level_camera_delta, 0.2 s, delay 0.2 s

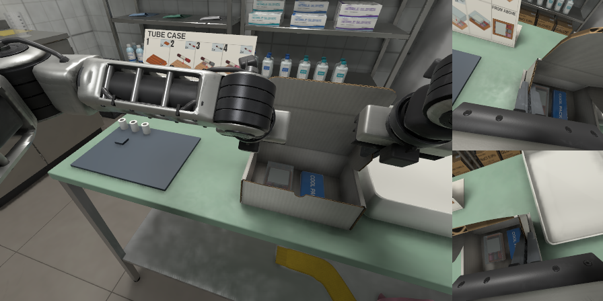R 267 248 300, 19 81 55, 94 1 -34, 2. L 65 252 363, 21 67 71, 96 -1 -27, 2. Base. Head 13 39. Camera 412, 0 64 77, 100 0 0

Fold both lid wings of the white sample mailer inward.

R495522484523501494498 L495522484522498491498 B500500500 E501500
